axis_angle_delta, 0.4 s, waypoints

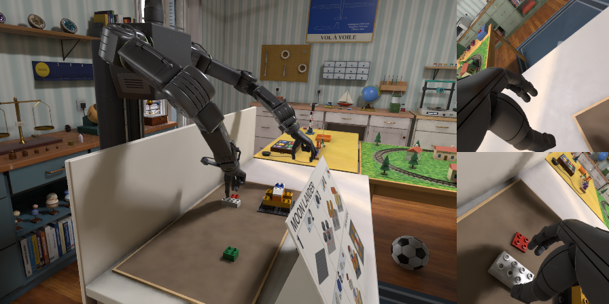R 355 3 62, 0 0 -100, 9 100 0, 51, tips 13 7 105, 20 71 105, 6 70 105, -8 34 55, -18 33 50. L 578 250 150, 0 0 -100, -100 -5 0, 56, tips 13 -5 104, 20 -73 105, 5 -73 105, -9 -33 56, -18 -32 50. Base. Camera 643 -920 481, -30 91 -27, 95 32 3

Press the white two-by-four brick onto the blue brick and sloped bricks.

right position: -0.1 0.0 -3.4; gripper: 3.7; thumb: 0.0 0.7 0.0; index: 0.0 -0.8 0.0; middle: 0.0 -0.8 0.0; little: 0.0 0.0 0.0
left position: 0.1 0.1 -0.1; rotation: 0.87 -0.43 0.24 0.3; gripper: 5.6; thumb: 0.0 0.0 0.0; index: 0.0 0.0 0.0; middle: 0.0 0.0 0.0; ring: 0.0 0.0 0.0; little: 0.0 0.0 0.0
base: 0.0 0.0 0.0
